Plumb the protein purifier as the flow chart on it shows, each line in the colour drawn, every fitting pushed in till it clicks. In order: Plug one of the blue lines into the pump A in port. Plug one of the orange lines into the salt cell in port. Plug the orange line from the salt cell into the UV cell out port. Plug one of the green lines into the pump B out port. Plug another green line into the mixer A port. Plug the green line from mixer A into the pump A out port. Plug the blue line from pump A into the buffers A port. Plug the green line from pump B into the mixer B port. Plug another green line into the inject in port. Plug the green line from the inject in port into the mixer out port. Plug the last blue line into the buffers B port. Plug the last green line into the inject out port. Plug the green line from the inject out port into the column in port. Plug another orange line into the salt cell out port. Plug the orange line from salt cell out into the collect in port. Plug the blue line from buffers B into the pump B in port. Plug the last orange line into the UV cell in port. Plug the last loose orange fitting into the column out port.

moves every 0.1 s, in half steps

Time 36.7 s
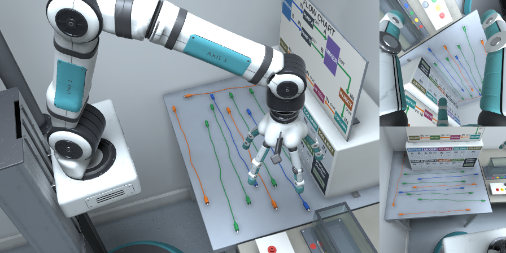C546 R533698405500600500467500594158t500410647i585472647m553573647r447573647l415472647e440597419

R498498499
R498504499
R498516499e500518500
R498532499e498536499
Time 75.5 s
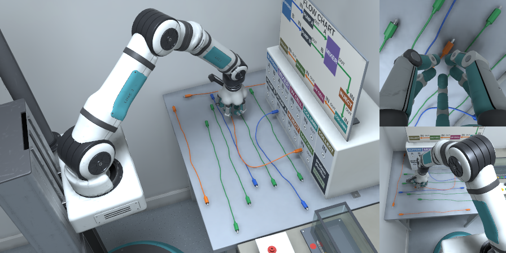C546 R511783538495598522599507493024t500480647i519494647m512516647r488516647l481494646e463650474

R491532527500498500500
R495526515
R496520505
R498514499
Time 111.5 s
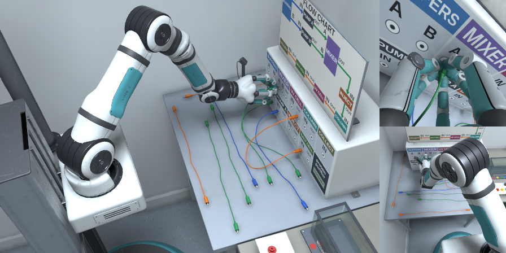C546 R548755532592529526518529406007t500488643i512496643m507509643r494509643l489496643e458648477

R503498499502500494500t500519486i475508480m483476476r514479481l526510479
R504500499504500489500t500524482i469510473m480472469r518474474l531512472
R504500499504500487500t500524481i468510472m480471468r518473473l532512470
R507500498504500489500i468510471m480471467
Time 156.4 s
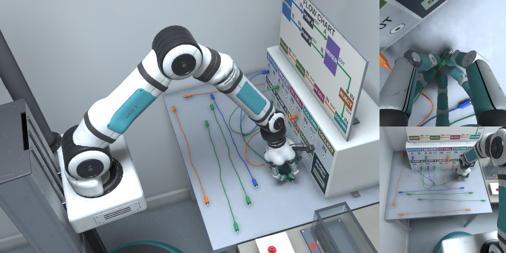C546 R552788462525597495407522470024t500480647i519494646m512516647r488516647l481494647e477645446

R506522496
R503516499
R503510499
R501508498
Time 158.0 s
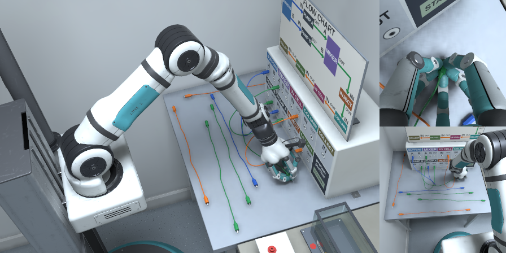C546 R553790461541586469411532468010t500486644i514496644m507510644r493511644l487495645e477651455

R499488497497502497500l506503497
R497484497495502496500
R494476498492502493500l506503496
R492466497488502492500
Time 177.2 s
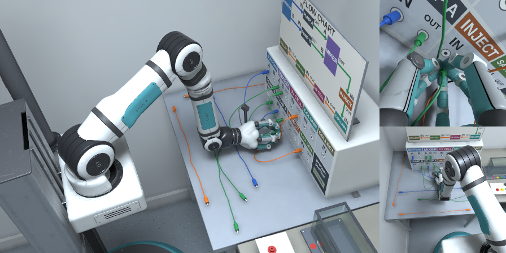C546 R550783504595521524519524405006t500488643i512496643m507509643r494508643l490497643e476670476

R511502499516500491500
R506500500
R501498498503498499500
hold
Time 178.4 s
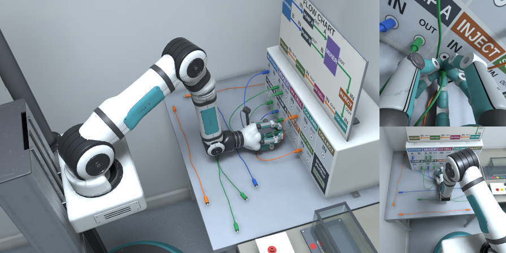C546 R552784504595516526521530407006t500488643i512496643m507509643r494508643l490497643e478674476

R514494503
R514494503
R512498502
R510498501
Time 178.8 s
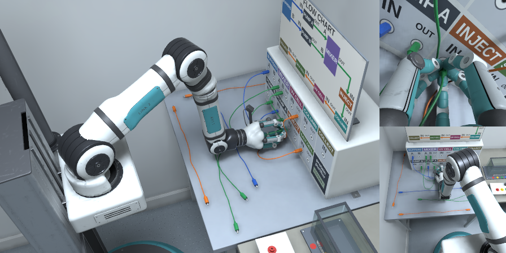C546 R555783505595516526520531407006t500488643i512496643m507509643r494508643l490497643e478674475

R508496501
R506496500
hold
hold
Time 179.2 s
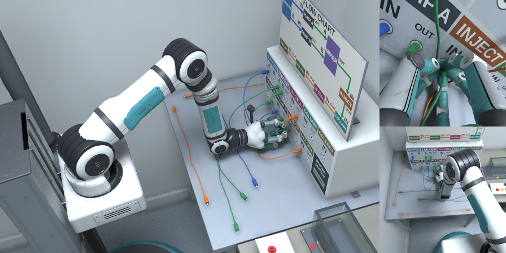C546 R555783505595516526520531407006t500488643i512496643m507509643r494508643l490497643e478674475

R504500499t500523482i469510472m480473471r519474472l530510472
Rt500525480i467511469m479472468r520473469l532511469
R506502500m479471468
R508502501r520473469
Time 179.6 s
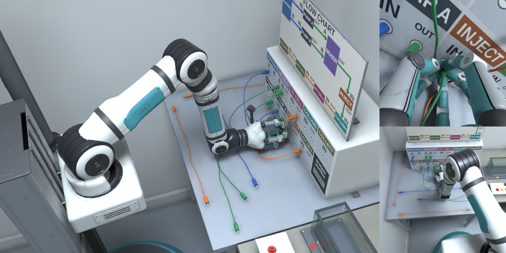C546 R556784505595516526520531407006t500488643i512496643m506509643r495508642l491497642e478675475

R510502501
R512502502
R516502501
R520502503
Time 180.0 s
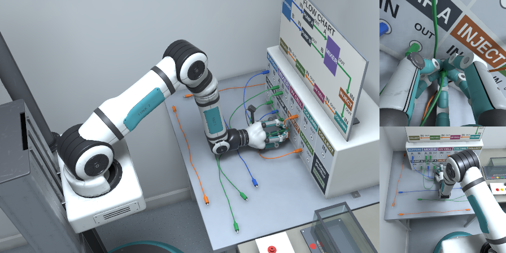C546 R557784506595515526520531407005t500488643i512496642m506509643r495508642l491497642e479675475

R518502504
R520502504
hold
R520504504
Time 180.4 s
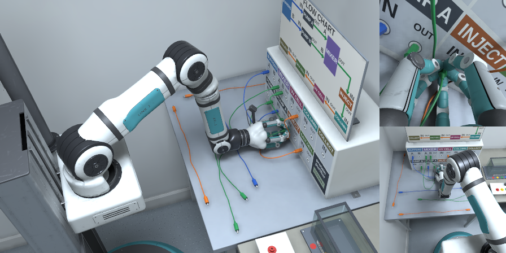C546 R557784506595515526520531407005t500489643i512496642m506509643r494508642l491497642e479676475

hold
hold
R510500501
R503498499t500524482i468510471m480471469r520473469
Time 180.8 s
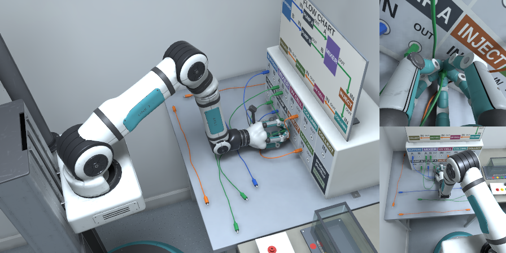C546 R557784506595515526520531407006t500489643i512496642m506509643r494508642l490497642e479676475

R500496500t500517488i476508481m485478479r515480479l524508480
Rt500502499i493502497m497494496r503496496l505502496
R501498498t500490503i508497504m506507503r494508503l490497503
R501498498t500489504i510496505m508509504r492511504l488496504
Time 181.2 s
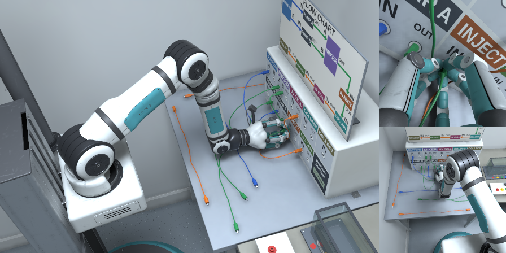C546 R557784506595515526520531407010t500486644i513496643m507511643r493510643l488496643e479675475

R499498497t500488504i511496505m509510504r492511504l487496504
R495498496t500495502i506498503m505506503r495507503l492497503
R492496497t500499500i505499502m502502501l495498502
R489498496t500502499m500499500
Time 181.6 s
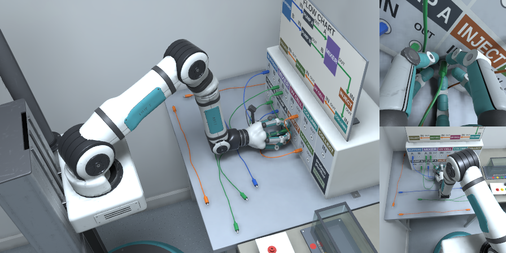C546 R556784506595516526520531407032t500476647i522493647m514519647r486520647l477492647e478675475

R483498494i501500500r500500501
R480496491t500501500i499500499r501499500l499500500
R484494492499500504500r501498499
R489492496497500509500l500501500
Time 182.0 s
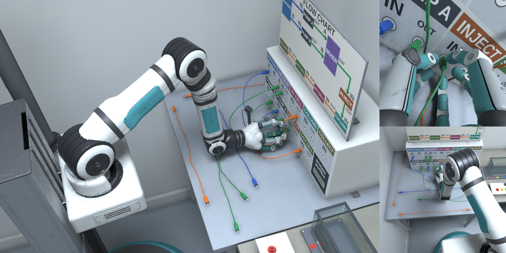C546 R553784505595517526520531407030t500478647i522493647m514518647r486519647l476492647e477673476

R489490496494500519500l502501499
R487486496491502527500
R481482494490502530500
R477480492491502535500
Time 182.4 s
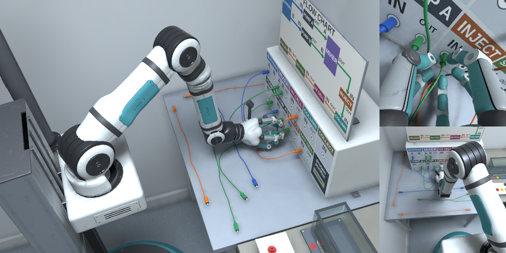C546 R550782504591535523514528405029t500478647i522493647m514518647r487518646l478493647e473661473

R468474487491506533500
R458468482492512529500l501500500
R441460474494520525500
R429452466495526522500
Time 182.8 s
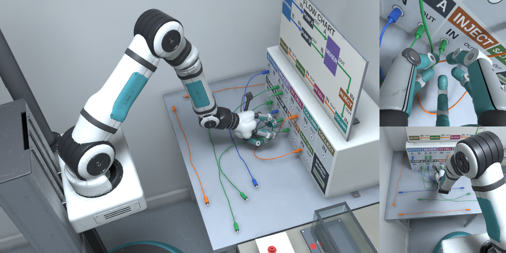C546 R540776500582556513499524403029t500478647i522493647m514518647r487518646l478493647e463645469

R425450460496530518500
R427452453499534516500
R444464448501536515500
R462474443502536513500
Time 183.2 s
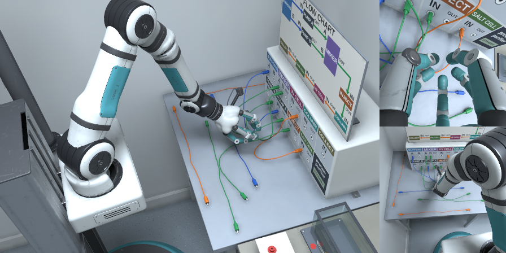C546 R525767490575566494473522406029t500478647i522493647m514518647r487518646l479493647e450632464

R480486441504536514500
R489494437504536512500
R496498437504536512500
R497498438506536513500
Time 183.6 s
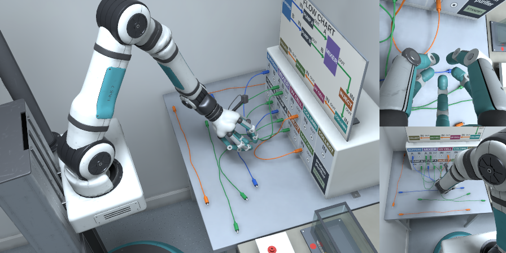C546 R522765477564573478448521417029t500478647i522493647m514518647r487518646l479493647e448628458

R497496440509536511500
R496496442509534511500t500502500i499501500m498498500r501499500l501501500
R496498444511534512500t500502499i497501499m497497498r502498499l503501499
R497498446511534510500t500508496i488504494m492490494r507490494l511504494
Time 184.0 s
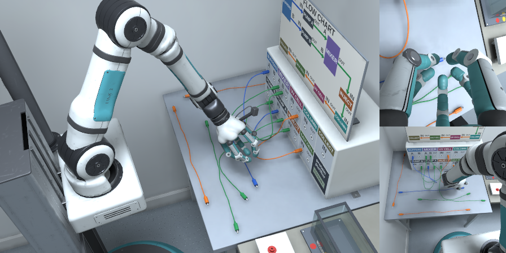C546 R520765464550581469426521436027t500479646i521493646m512517647r487517646l479493646e449626452

R496502448511534510500t500501500i498500500m499499500r501499500l502500500
R494508454513534511500t500504498i494502497m496495497r503495497l506502497
R494518462513534513500t500508496i490503494m493491494r506491494l510503494
R494526468513532513500t500499501i502499501m501501501r499502501l498500501
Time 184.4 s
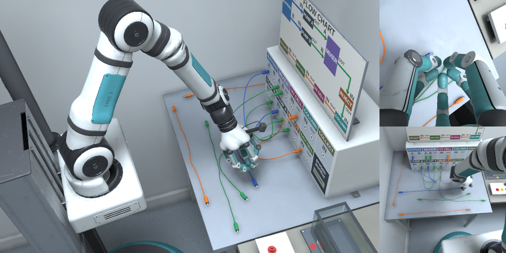C546 R519767455537587466412520456016t500483645i515495644m508512644r491512644l485495644e452626448

R490532473513532513500t500501500i498501500m499498500r501499500l502501500
R489534475515532513500t500494504i508498505m506507505r496507505l492498505
R490536480515532513500t500496502
R495534484515530511500
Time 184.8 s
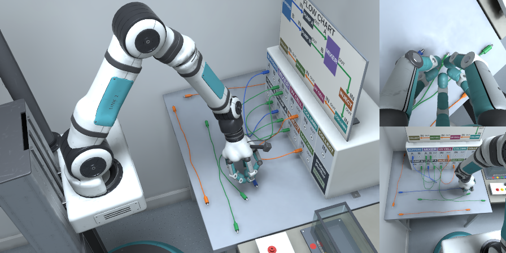C546 R517776450517593469402513484019t500482646i516495646m510513646r490514646l484495645e459630446

R497530489516528509500
R498524493515526507500
R497516495511518506500m500501500
R499508497508512503500
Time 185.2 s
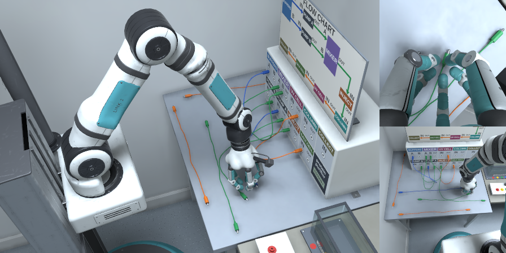C546 R516781449506597476400507504023t500480646i519494647m512516647r489516647l481494646e464633444

R499504497504506501500
R499500497
hold
hold
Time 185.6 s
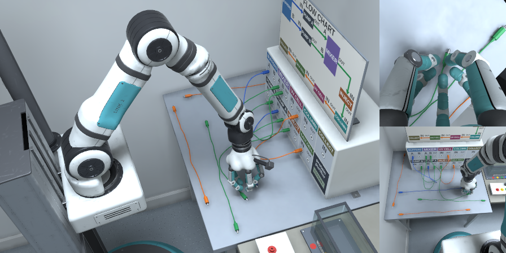C546 R516782449505597478400507506024t500480646i519494647m512516647r489516647l481494646e465633444

R496498501500494500500
R491498503500488500500
R485500506500480500500
R480500508500472500500
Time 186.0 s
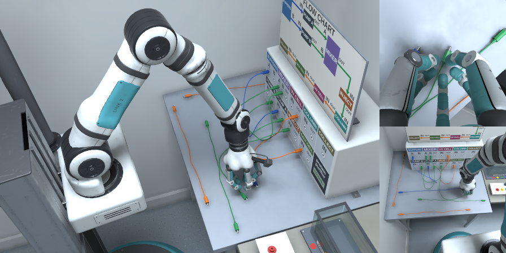C546 R514782450507597478400506495024t500480646i519494647m512516647r489516647l481494646e464632444

R478500510500470500500
R480498510503470499500
R483498507503476499500
R488498504500486500500
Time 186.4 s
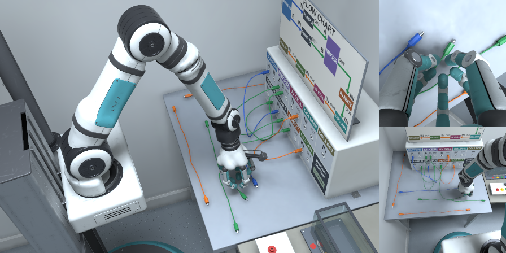C546 R511782452512597481403507476024t500480646i519494647m512516647r489516647l481494646e461630445

R496500501500494500500
hold
R499498497
hold
R499500496
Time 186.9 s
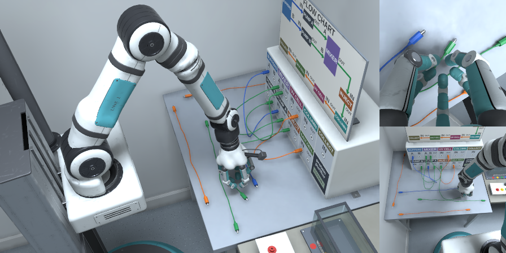C546 R510782452512597481404507474024t500480646i519494647m512516647r489516647l481494646e460630445

R506514483
R514526471
R513530473502502501500
R508526482
